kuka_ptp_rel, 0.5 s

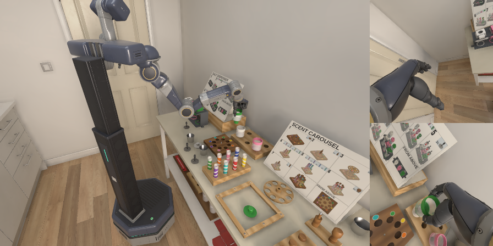R joints 45 41 8 68 23 -85 -49, 491 -548 231, 0 -1 -100, 100 -1 0, 51, tips 15 13 124, 24 78 125, 7 79 125, -10 42 57, -22 42 51. L joints -95 -67 142 121 77 -111 16, 353 367 465, 0 0 -100, -100 0 0, 96, tips 15 12 123, 21 -106 124, 4 -106 125, -13 -107 122, -28 -104 102. Torso joints 741. Base. Camera -565 -930 803, 68 53 -51, 60 -80 -4

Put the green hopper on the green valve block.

R: PTP_REL {A1 -3.57, A2 -0.72, A3 -3.06, A4 2.22, A5 7.22, A6 -8.47, A7 -10.48}
R: GRIP(36.1)
